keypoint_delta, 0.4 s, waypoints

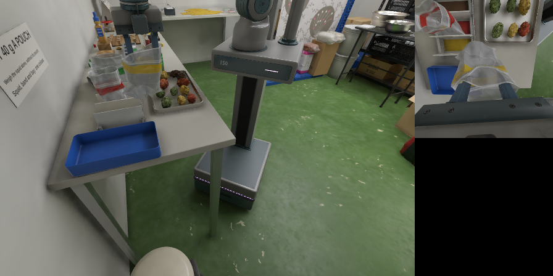R -173 183 537, -5 100 7, 92 1 39, 52. Base. Camera 1236, 0 66 75, 100 0 0

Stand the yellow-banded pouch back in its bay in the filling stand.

R403489505505503487517501481 B500500500
